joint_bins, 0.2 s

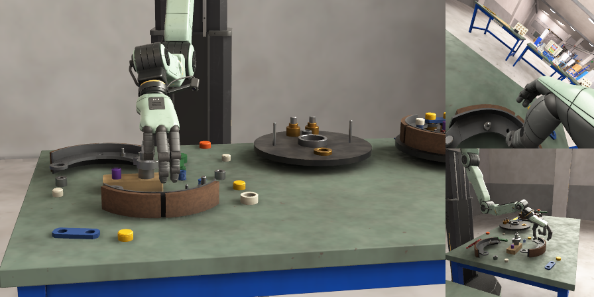R joints 4 21 84 12 -63 -16, 741 15 918, 10 2 -99, 97 20 10, 70, tips 19 12 149, 31 101 150, 8 101 150, -13 49 80. Torso joints 734. Base. Camera 2167 188 1349, -97 -4 -26, -4 100 0

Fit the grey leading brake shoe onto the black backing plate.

131 131 119 130 133 124 155 128 128 128 128 128 128 128 128 128 128 128 128 128 128 128 128
